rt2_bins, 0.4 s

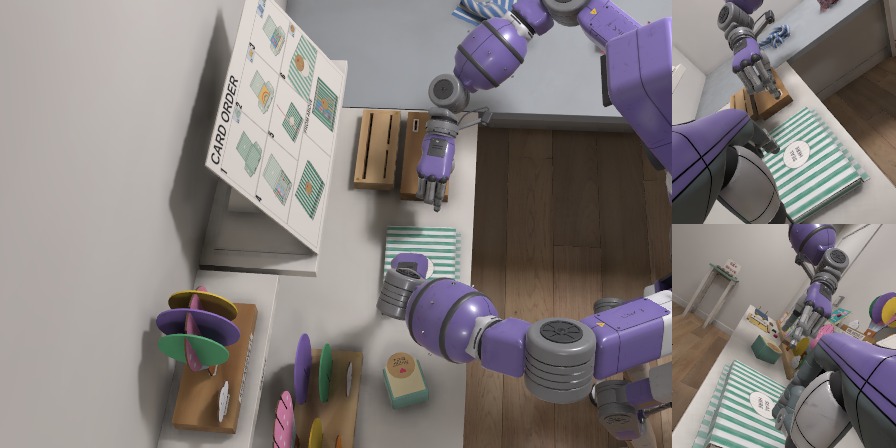R 521 -109 93, 7 44 -89, 15 88 45, 0, tips 21 44 80, 17 48 124, 6 44 74, -10 40 66. L 546 110 127, 0 0 -100, -1 100 0, 73, tips 15 13 122, 15 -105 124, 6 -45 78, -10 -41 73. Base. Camera 475 878 1596, 14 -52 -84, -99 -11 -9

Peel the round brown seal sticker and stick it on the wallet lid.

0 128 128 128 128 128 128 255 128 128 128 128 128 128 128 128 128 128 128 128 128 130 128 132 128 130 101 128 119 129 127 136 129 128 128 127 128 128 128 128 128 128
